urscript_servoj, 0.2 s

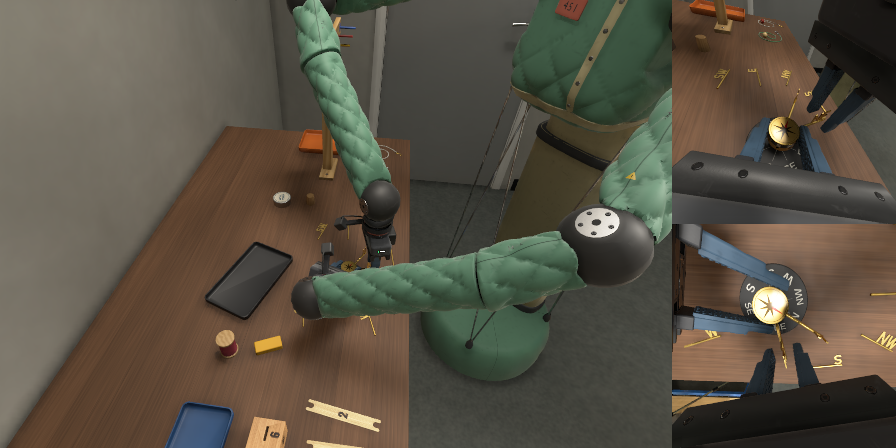R joints 86 22 -127 101 -104 54 -70, 662 -21 56, 0 0 -100, -41 -91 0, 26. L joints 67 15 -105 58 139 -83 60, 722 -46 49, -74 -46 -50, -53 85 0, 40. Torso joints 884. Camera 1082 464 804, -39 -61 -69, -85 53 0
servoj([1.4968, 0.3773, -2.2084, 1.7634, -1.8147, 0.9398, -1.2222]) # right
rq_move(195) # right
servoj([1.1616, 0.2663, -1.8370, 1.0204, 2.4345, -1.4423, 1.0407]) # left
rq_move(163) # left
set_torso([0.884])

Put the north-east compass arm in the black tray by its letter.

servoj([1.4977, 0.3783, -2.2080, 1.7645, -1.8129, 0.9401, -1.2234]) # right
rq_move(255) # right
servoj([1.1608, 0.2653, -1.8369, 1.0188, 2.4347, -1.4426, 1.0404]) # left
rq_move(186) # left
